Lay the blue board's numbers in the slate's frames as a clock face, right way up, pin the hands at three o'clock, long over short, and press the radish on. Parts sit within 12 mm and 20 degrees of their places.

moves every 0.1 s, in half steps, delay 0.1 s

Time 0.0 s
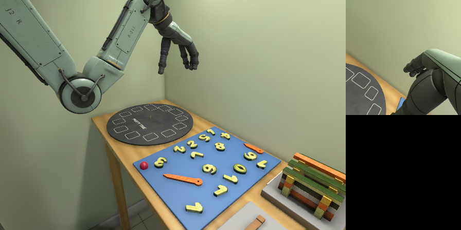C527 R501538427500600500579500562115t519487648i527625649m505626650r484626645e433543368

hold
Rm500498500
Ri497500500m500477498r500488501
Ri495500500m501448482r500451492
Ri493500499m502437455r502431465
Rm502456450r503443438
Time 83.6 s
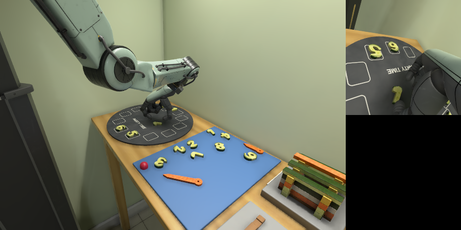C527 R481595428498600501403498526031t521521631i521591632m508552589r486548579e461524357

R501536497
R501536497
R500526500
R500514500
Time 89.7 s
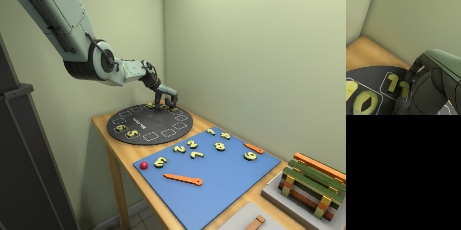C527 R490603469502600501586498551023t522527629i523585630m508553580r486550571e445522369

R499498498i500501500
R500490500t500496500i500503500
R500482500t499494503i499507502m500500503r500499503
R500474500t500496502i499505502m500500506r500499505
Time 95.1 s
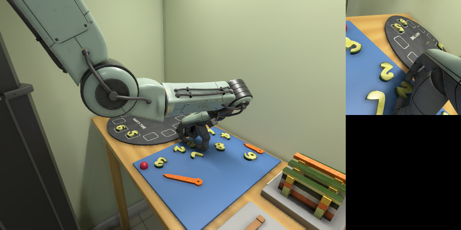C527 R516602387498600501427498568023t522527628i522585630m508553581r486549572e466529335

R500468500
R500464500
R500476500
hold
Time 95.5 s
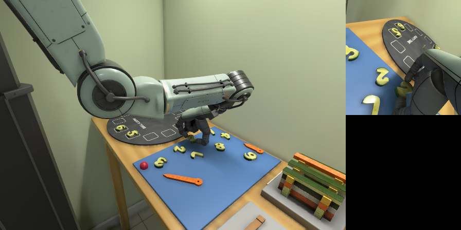C527 R516596388499600501427498568023t522527629i522585630m508553580r486550572e465529334

hold
R498492524500512500500
R492482551500528500500
R486482581500544500500
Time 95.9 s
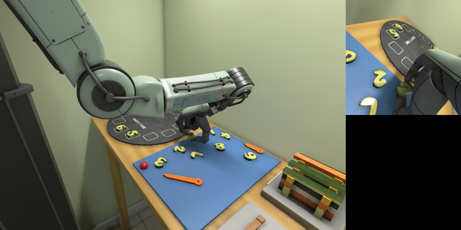C527 R515594390499600501430498571023t522527629i522585630m508553580r486550572e464529334

R481488604500558500500
R480492615502564499500
R481496612504564499500
R483500605504560499500
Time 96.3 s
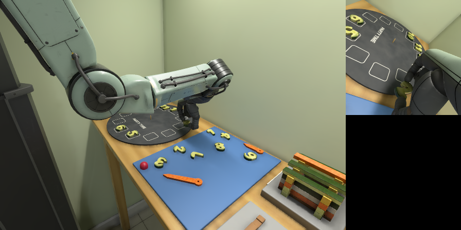C527 R512591407499600500457499590023t522527629i522585630m508553580r486550572e458531336

R485500598501554497500
R483502593501552497500
R486504587504550499500
R486508583504546499500
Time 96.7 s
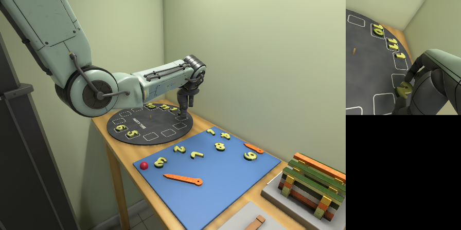C527 R509591433499600500505500600023t522527629i522585630m508553580r486550572e453531340

R487514579503544497500
R487524574501542497500
R487530568501538497500
R492528551501528497500
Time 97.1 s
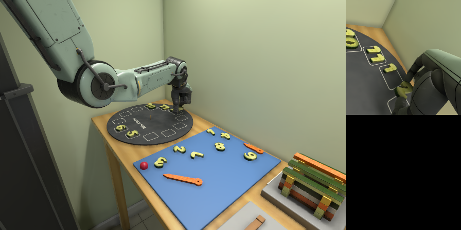C527 R506595450500600501538499592023t522527629i522585630m508553580r486550572e452530348

R495526529501516497500
R498524511
R501522502502502499500
R501516497
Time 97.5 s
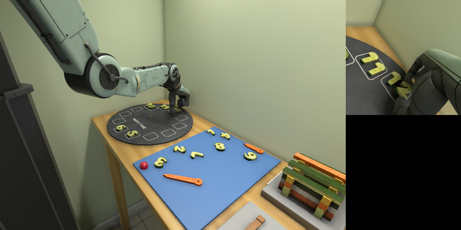C527 R505600458501600501551499586023t522527629i522585630m508553580r486550572e452527355

R499508498
hold
hold
R500504500r500500499
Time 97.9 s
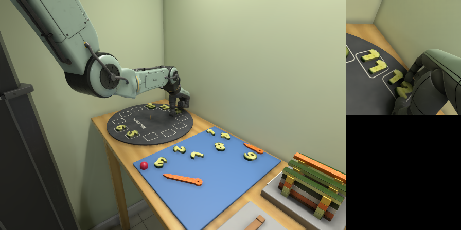C527 R505603458501600502551498586023t522527629i522585630m508553580r486550572e452527355

Rt500501500i500499500r500500499
Rt500499500i500501500r500500501
R500502500r500500501
R499500498t500498500i500502500
R499496498
R500490500t499496500i499504500
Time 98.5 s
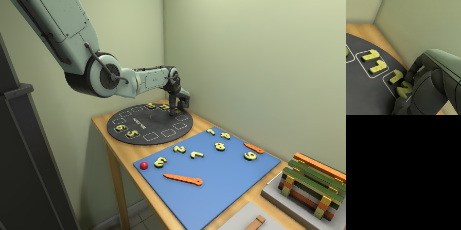C527 R505603458501600502551498586025t522526628i522586630m508553580r486550572e452527355

R500482500t499495504i499505504m500499503r500499502
R500474500i499504504m500499506r500499505
R503472497500498500500m500500506r500499505
R513470483500492500500m500500505r500500504
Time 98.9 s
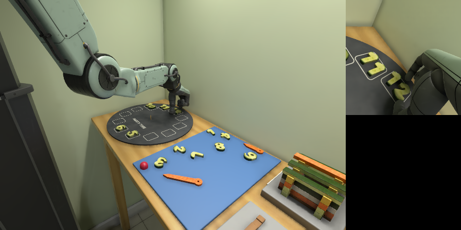C527 R505599458501600502551498586032t521521632i521592633m508552584r487549575e452528354

R526470466500484500500m500500503r500500503
R539474447500474500500m500500502
R548482431498468501500
R554488422498466501500m500500501
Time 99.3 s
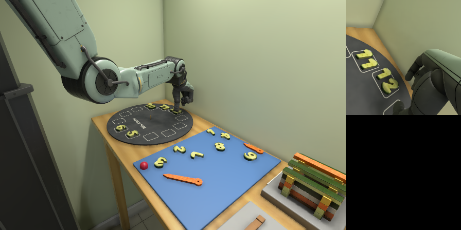C527 R510593450501600502540498592033t521520632i521592634m508552589r486548579e453529349

R556494422501464502500
R557500419501460502500
R561502413498458501500
R564504408498458501500
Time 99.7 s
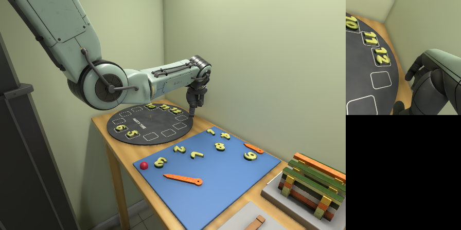C527 R522591433500600503513497599033t521520632i521592634m508552590r486548580e459529343

R563510413498460501500
R557518421498462501500
R541518441498472501500
R526516464498484501500
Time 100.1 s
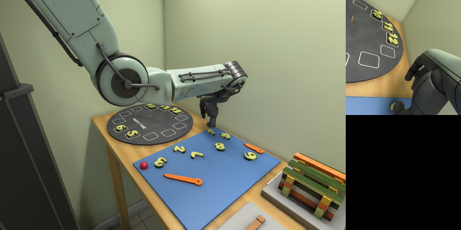C527 R534593416500600503486497599033t521520632i521592634m508552590r486548580e472525342

R509510484
R503502497497498499500
R500500500
hold
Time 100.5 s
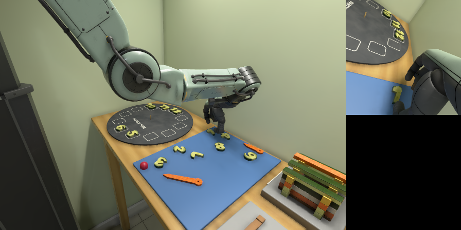C527 R538596409499600502475498597033t521520632i521592634m508552590r486548580e476523342

R500502500t500501498i500499498
R498516501t500502500i500498500m500500499r500500499
R497532499500498500500t500501498i500499498m500500501r500500501
R497534499i500500499m500500501r500500501
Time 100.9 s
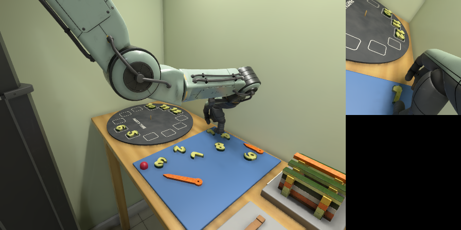C527 R538597409500600502475498597031t521521631i521591633m508552589r486548579e476523342

R500528500t500500499m500500501
R500516500
Rm500500499
hold
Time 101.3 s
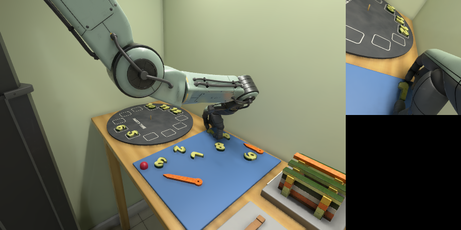C527 R538602409499600502474498596031t522522630i522591632m508552590r486548580e478522343

hold
R500508500t501503499i501497499
R500510500t501505499i501495499
hold
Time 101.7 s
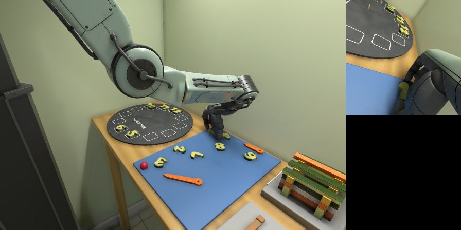C527 R538603409500600502474498597030t522523630i522590631m508552589r486548580e478522343

Ri500495500
Rt500503500i500495500
Rt500502500i500498500
Rm500500499r500500499
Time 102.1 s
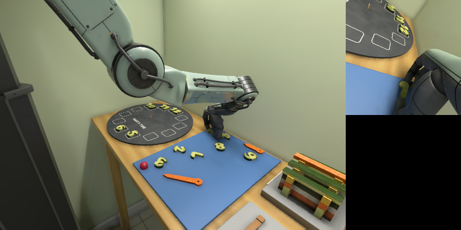C527 R538603409500600502474498597023t522526629i522585630m508552589r486548580e478522343

Rt500502499i500498499m500500496r500500496
Rt500503499
Ri500497500m500500496r500500496
Rt500502500m500500496r500500497
R497504499m500500496r500500497
